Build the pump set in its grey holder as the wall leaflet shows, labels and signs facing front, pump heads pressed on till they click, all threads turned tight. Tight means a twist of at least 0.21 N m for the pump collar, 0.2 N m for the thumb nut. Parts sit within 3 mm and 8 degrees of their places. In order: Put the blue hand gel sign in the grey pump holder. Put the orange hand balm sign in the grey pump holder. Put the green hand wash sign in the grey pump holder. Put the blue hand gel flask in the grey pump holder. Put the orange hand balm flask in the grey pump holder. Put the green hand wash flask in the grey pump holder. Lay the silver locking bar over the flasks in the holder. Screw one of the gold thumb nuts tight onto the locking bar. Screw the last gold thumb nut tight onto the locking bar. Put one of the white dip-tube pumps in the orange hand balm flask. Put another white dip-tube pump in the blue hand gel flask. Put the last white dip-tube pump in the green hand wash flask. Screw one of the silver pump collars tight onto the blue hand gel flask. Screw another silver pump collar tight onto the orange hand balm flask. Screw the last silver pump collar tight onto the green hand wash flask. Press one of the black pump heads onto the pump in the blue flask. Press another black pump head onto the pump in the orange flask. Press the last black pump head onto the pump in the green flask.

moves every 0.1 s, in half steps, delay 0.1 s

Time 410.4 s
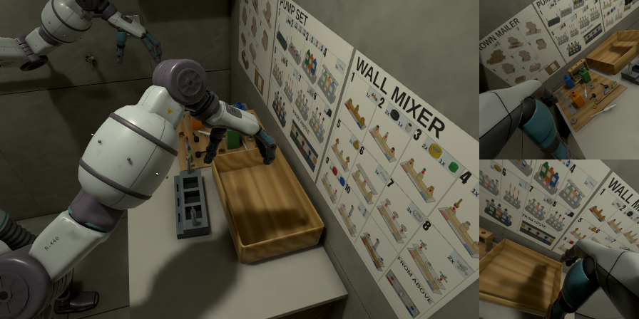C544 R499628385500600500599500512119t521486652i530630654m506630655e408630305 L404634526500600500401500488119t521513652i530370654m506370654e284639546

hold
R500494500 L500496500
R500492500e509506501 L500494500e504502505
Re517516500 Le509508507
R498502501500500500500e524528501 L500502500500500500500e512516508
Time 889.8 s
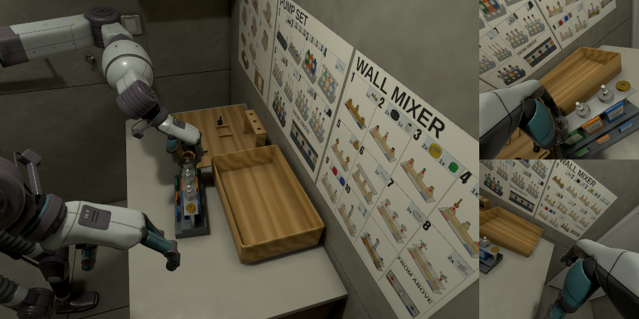C544 R452626315501600501599499512119t521486652i530630654m506630654e366636237 L460670422499600502400499496013t522465653i523418654m509445579e380602523

L501496497494580500500
L501496497494572500500
L501494497496566500500e486490512
L501494497496564500500t501490498m500499500
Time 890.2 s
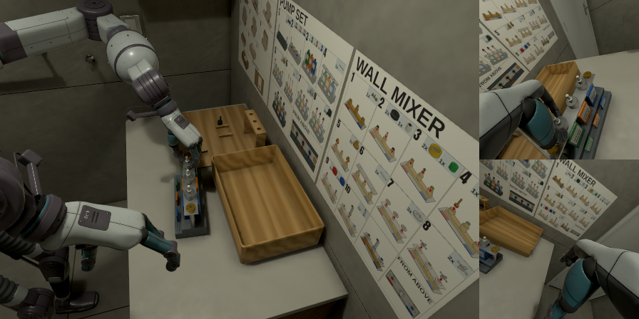C544 R452626315501600501599499512119t521486652i530630654m506630654e366637237 L460670422500600501418499557014t522465653i523418654m509445579e373598530

L501494497496532500500t500495499i500505499e495512504
L500500500498482501500t499500500i500499500m500501500e493540505
L498500501501444502500m500501500e494560502
L498500501500428500500t500500499i500498500e500578494
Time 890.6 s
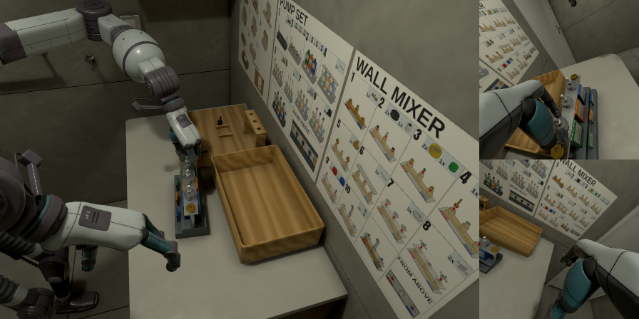C544 R452626315501600501599499512119t521486652i530630654m506630654e366636237 L460670422500600500423499564016t521467653i523418654m509445579e372604531

L500502500502418499500i500499500e509592479
L501504502503408501500t501501500i500498500
L502502499504396500500t501502500i500498500
L500504500504386500500t500501501i499500500m500501510
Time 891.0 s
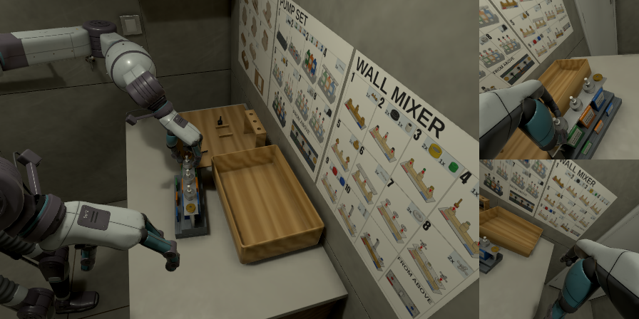C544 R452626315501600501599499512119t521486652i530630654m506630654e366636237 L460669422499600499401499510017t522468653i523415655m509445579e376617525

L501502497506382498500t499497500i500504500m499500514
L501500497506384500500e578530400
L499500498506398500500t500495500i501504500
L499498498507416501500t500499500i500502500e558486425
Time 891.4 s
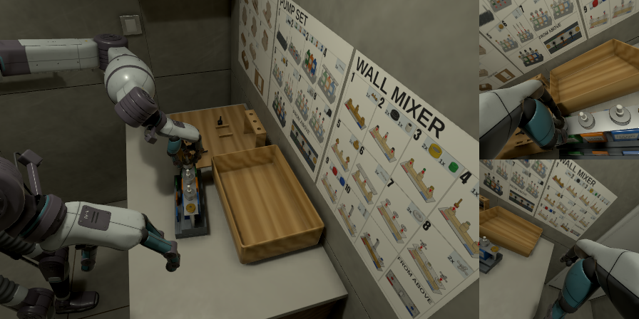C544 R452626315501600501599499512119t521486652i530630654m506630654e366636237 L460670421500600498418498443015t521467653i523416655m508446591e387623512

L499500498505428502500t501495499i500506498m500500498e554422442
L500496500t502491498i501511497m501500496e539390469
L499496503504524499500t502490498i502512497e499412520
L499498503502584499500t502492498m500500496
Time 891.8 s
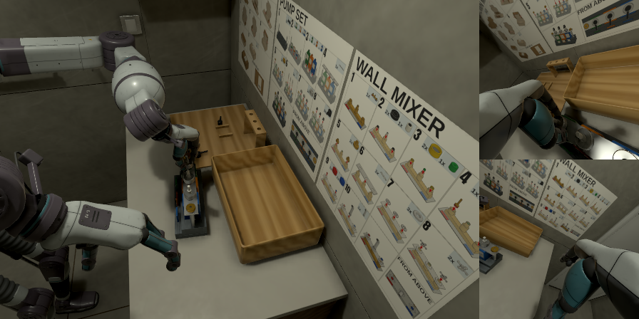C544 R452626315501600501599499512119t521486652i530630654m506630654e366636237 L460670421500600499452499412013t521465653i523417654m509445590e396608503

L498496505499610498500t501494498i501509498m500500496e438464592
L498496505497604499500t500492498i501510498m500500496
L499494503497576497500t500491498i501511498m500500496
L502496499497552497500t499490498m500500496e462494545
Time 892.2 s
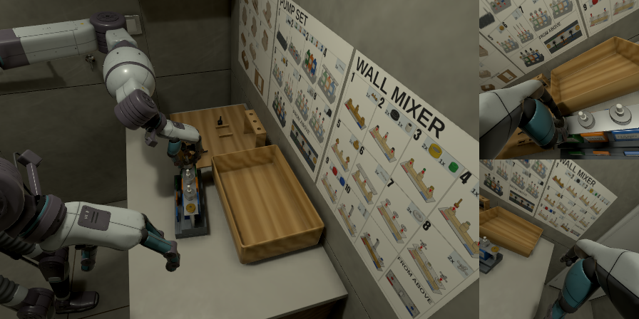C544 R452626315501600501599499512119t521486652i530630654m506630654e366636237 L460670422499600501409500458014t523465653i523417655m509445586e387603515

L502496499497538497500m500500496
L500496500497536499500i502511497m500500496
L501496502497536499500m500499497
L501496502497540499500t500491498i502510497e472494526
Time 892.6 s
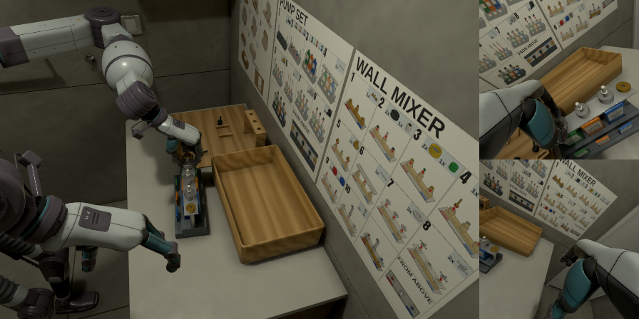C544 R452626314501600501599499512119t521486652i530630654m506630654e366637237 L460670421500600501400500492013t522465653i523418655m509445580e380603524

L500496500496554500500t500490497i501511497e469484530
L502496499496568500500e467472531
L502496499497572499500
L503492501497554499500t500490498
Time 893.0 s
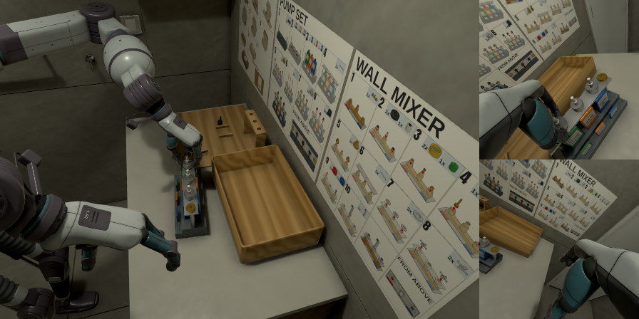C544 R452626315501600501599499512119t521486652i530630654m506630654e366636237 L460670422500600501405499532014t522465653i523418655m509444579e374598529

L502496499496534500500
L502496499497524499500e493492505
L502496499497522499500
L502494499498520501500
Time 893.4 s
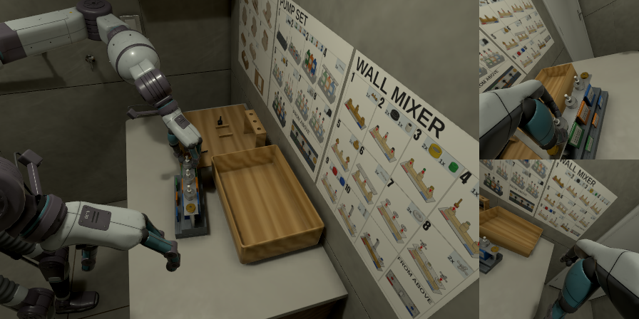C544 R452626315501600501599499512119t521486652i530630654m506630654e366636237 L460670422500600501417500556014t522466653i523419654m509444579e372597530

L502498499498520501500
L502496499500522500500
L503496501500522500500
L503496501500520500500
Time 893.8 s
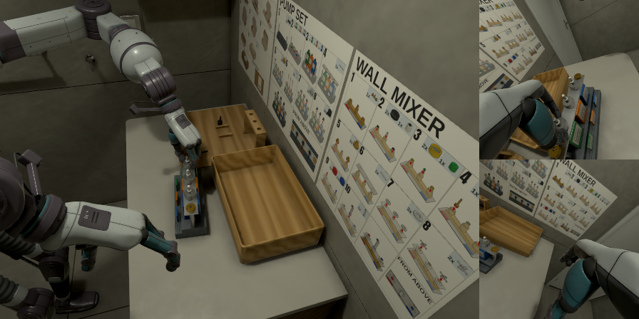C544 R452626315501600501599499512119t521486652i530630654m506630654e366636237 L460670421500600500425500566015t522467653i523420654m509444579e372598531

L500496500500520500500t499487497i501508498e502496499
L500496500498506501500t500493499i501505499e500506500
L500498500501474502500t500499500i500501500e495530504
L500500500501446502500t500501500i500499500e494556502
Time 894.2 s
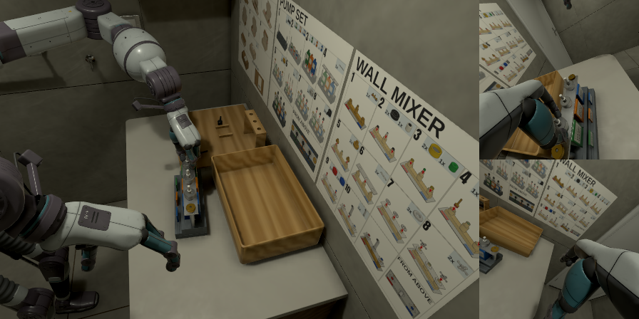C544 R452626315501600501599499512119t521486652i530630654m506630654e366636237 L460670422500600500433500574015t523467653i523419654m509444579e372598531

L498502501502432499500e499574496
L498502501502420499500t501501500i500499500e507592484
L498502501503408501500i500499500e523578467
L500502500503398501500t500503500i499497500
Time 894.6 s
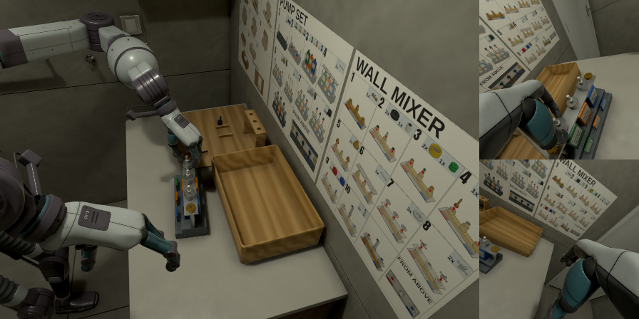C544 R452626315501600501599499512119t521486652i530630654m506630654e366637237 L460670422499600499405500530018t523469654i523417655m509444579e373616528

L502500499504390500500t499499500i500499500m500501503
L499504498506386500500t499494500m500501514e575524414
L499504496506384500500
L499500496507394501500t500494500e571526403
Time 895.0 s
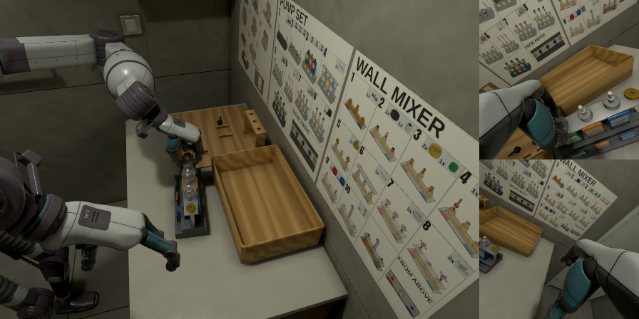C544 R452626315501600501599499512119t521486652i530630654m506630654e366636237 L460670422500600498411499455016t522467654i523415655m509446587e386622513

L499502496507414501500t501497499i500503500e560498420
L499500498505428502500t501494498i501508498m500500498e555436439
L500498500505448502500t501490497i501512497m500501496e546396460
L500496500504510500500t501489497i501512497e509404507
